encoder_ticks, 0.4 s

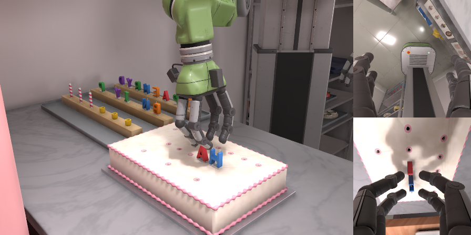R joints 19 43 16 39 151 116 -9, 661 -347 121, 10 15 -98, -68 73 4, 24, tips 18 -20 146, 18 20 147, -18 19 147, -18 -19 147. L joints -20 -46 88 70 120 147 -129, 379 87 159, 0 0 -100, 0 -100 0, 126, tips 18 74 147, 18 -74 147, -18 -74 147, -18 74 147. Torso joints 810. Base. Camera 1308 -376 414, -93 -5 -36, -4 100 -1
2259,2534,2226,2496,3767,3372,1941,24,18,-20,146,18,20,147,-18,19,147,-18,-19,147,1815,1530,3047,2847,3417,3725,577,126,18,74,147,18,-74,147,-18,-74,147,-18,74,147,810,0,0,2048

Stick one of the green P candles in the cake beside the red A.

2322,2268,2446,2672,3636,3594,1765,24,18,-20,147,18,20,147,-18,19,147,-18,-19,147,1815,1530,3047,2847,3417,3725,578,126,18,74,147,18,-74,147,-18,-74,147,-18,74,147,810,0,0,2048
